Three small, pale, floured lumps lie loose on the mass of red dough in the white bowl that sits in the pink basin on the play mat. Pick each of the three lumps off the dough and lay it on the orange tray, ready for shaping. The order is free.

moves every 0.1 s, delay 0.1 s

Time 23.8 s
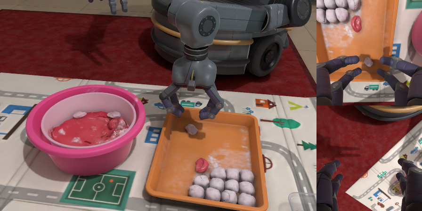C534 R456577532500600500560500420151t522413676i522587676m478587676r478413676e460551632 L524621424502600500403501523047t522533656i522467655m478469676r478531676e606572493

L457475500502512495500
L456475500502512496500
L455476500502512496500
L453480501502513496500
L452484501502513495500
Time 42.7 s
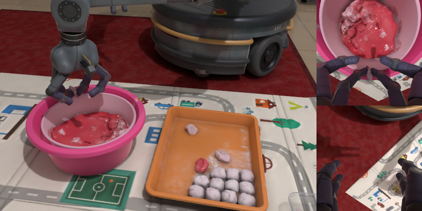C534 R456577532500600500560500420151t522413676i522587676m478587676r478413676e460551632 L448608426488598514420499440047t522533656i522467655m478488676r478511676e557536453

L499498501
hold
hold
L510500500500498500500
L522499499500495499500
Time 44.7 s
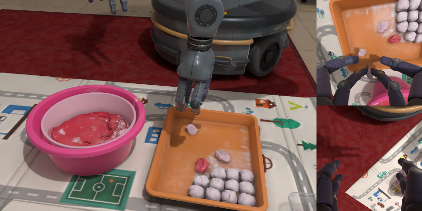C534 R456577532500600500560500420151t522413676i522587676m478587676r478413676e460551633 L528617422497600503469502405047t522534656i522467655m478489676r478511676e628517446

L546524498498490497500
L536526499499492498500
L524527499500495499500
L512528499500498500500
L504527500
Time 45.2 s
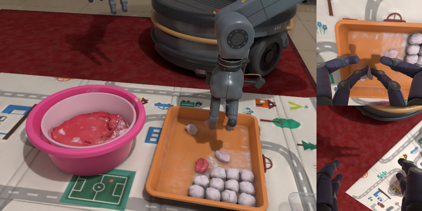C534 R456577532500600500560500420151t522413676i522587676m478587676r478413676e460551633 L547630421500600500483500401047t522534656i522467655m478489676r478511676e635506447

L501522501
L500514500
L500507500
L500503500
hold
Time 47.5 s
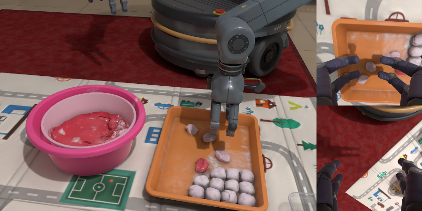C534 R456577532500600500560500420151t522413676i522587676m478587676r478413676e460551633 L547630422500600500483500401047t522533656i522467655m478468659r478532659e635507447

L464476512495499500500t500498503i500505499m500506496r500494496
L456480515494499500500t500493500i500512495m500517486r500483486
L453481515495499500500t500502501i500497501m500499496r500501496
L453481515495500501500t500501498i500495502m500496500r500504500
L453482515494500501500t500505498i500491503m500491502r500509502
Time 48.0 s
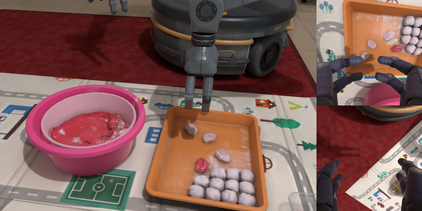C534 R456577532500600500560500420151t522413676i522587676m478587676r478413676e460551633 L528616428499600492485492401033t522528658i522476653m478476654r478524654e630517447

L452482516494499501500
L452484516494499501500
L452487516494499500500
L452490516494499500500
L453494515495499501500
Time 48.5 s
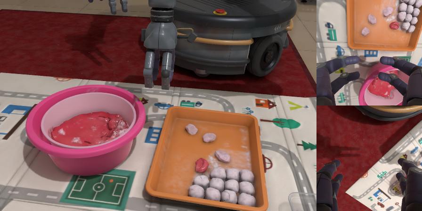C534 R456577532500600500560500420151t522413676i522587676m478587676r478413676e460551632 L501606436498598481487481403047t522533656i522467656m478467656r478533656e610536449

L455498515495500501500
L455501515495500501500
L455503515494499502500
L456505515494499502500
L459506514495500501500
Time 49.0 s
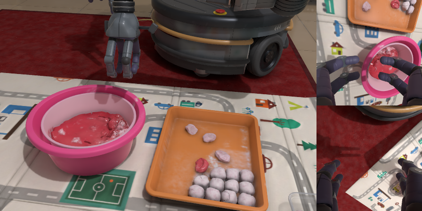C534 R456577532500600500560500420151t522413676i522587676m478587676r478413676e460551632 L476605444498596472488472405047t522534656i522467656m478467656r478533656e585547453

L468505511496500501500
L478504507
L489503503499500501500
hold
hold
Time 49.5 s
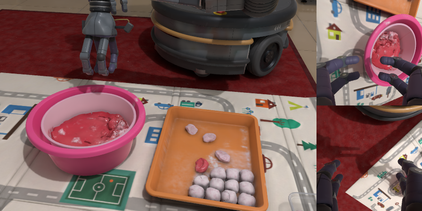C534 R456577532500600500560500420151t522413676i522587676m478587676r478413676e460551633 L460606449497594466489466407047t522534656i522467656m478467656r478533656e570549459

hold
hold
hold
L500511497
L500521494
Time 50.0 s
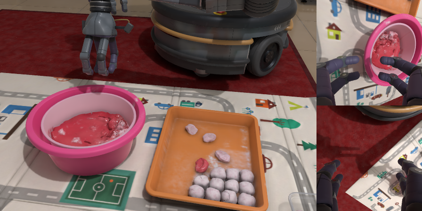C534 R456577532500600500560500420151t522413676i522587676m478587676r478413676e460551633 L460607449496594466489466407047t522534656i522467656m478467656r478533656e570549459

L500529491
L500530490500501501500
L500527492
L500522494
L500517495
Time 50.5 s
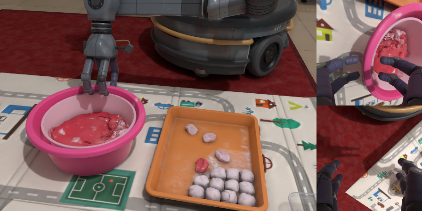C534 R456577532500600500560500420151t522413676i522587676m478587676r478413676e460551633 L460622444496594466489466407047t522534656i522467656m478467656r478533656e570551460

L500515495
L499509497
hold
L500500500
hold
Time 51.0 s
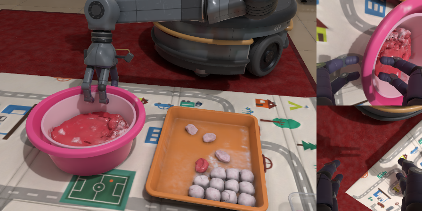C534 R456577532500600500560500420151t522413676i522587676m478587676r478413676e460551633 L460626442496594466489466407047t522534656i522467656m478467656r478533656e570551461

hold
hold
L499501494
L498501487
L498501484
L498501484
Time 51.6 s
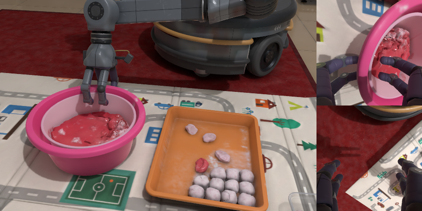C534 R456577532500600500560500420151t522413676i522587676m478587676r478413676e460551633 L460626439496594466489466407047t522534656i522467656m478467656r478533656e570551461

L497501478
L497501471
L497500462499499500500
L497501461i500504500m500504499
R500501500 L496501461
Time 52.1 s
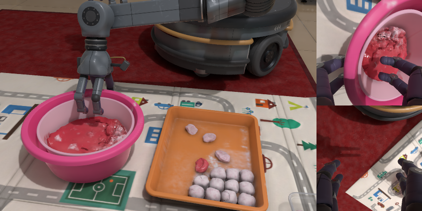C534 R456577532500600500560500420151t522413676i522587676m478587676r478413676e460551633 L458626425496594467489466406051t522534656i522464656m478464656r478533656e566547459

L496501460i500505500m500505499
L497501460i500506500m500505499
L497501460m500506499
L497500459i500507500
L497500460m500506499
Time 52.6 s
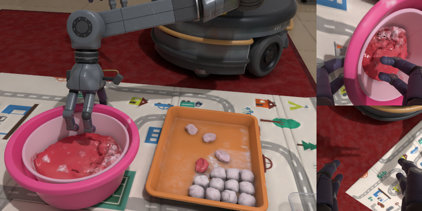C534 R456577532500600500560500420151t522413676i522587676m478587676r478413676e460551633 L456626408496594467489466406050t522534656i522464656m478465656r478533656e560544458

L497500461i500507500m500506499
L497500465m500506499
L498500471m500506499
L499500478i500506499
L500500487
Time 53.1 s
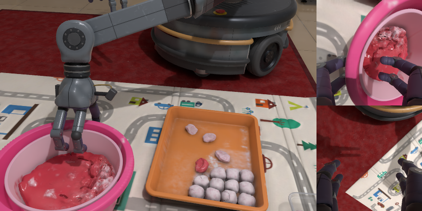C534 R456577532500600500560500420151t522413676i522587676m478587676r478413676e460551633 L454626391496594467489467406048t522534656i522467656m478467656r478533656e550539459

L501500493
hold
Lm500505498
L501500497t500502504i500501506m500500506r500505507
L502500504t500506513i500496519m500495519r500508517
L503500512t500518519i500483522m500482522r500518518
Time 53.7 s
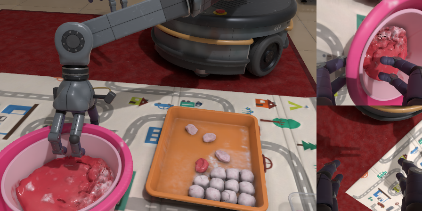C534 R456577532500600500560500420151t522413676i522587676m478587676r478413676e460551633 L453625389496594466489466407050t522535658i522466660m478466659r478536660e550538459

L503497517t500527515i500472515m500472515r500524512
L502489518t500530508i500469504m500469504r500528505
L502479516t500528502i500470498m500471498r500529501
L501471514t500526499i500472497m500472497r500528500
L501468514t500518499e513493488
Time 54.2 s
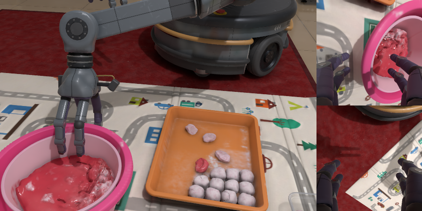C534 R456577532500600500560500420151t522413676i522587676m478587676r478413676e460551633 L455620397496594466489465407120t522570677i522431678m478431678r478569676e558540456

L502469516t500509500m500490499
L503468522t500503500
L503467527
L503468530
L504471530500500499500t500499500
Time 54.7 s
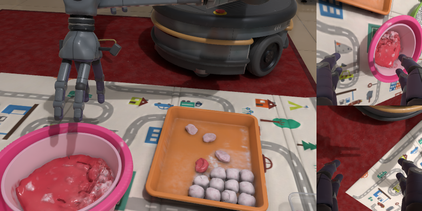C534 R456577532500600500560500420151t522413676i522587676m478587676r478413676e460551633 L456602408495594465489465407152t522588676i522412676m478412676r478588676e565538451

L503478524t500499500
L501485516
L500493508
hold
hold
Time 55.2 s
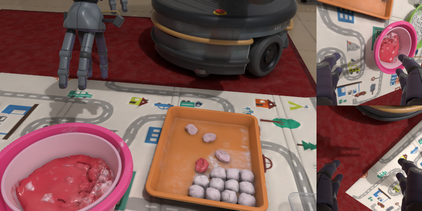C534 R456577532500600500560500420151t522413676i522587676m478587676r478413676e460551633 L457591419496594465489465407152t522587676i522412676m478412676r478588676e568538450

hold
hold
hold
hold
hold
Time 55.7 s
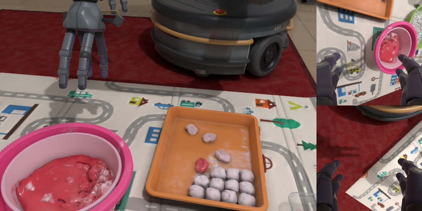C534 R456577532500600500560500420151t522413676i522587676m478587676r478413676e460551633 L457591419496594465489465407152t522587676i522412676m478412676r478588676e567538450

hold
hold
hold
hold
hold
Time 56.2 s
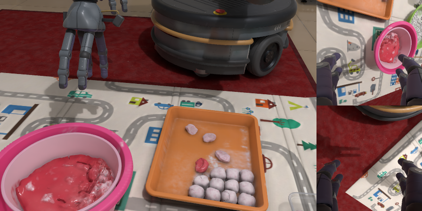C534 R456577532500600500560500420151t522413676i522587676m478587676r478413676e460551633 L457591419496594465489465407152t522587676i522412676m478412676r478588676e567538450

done
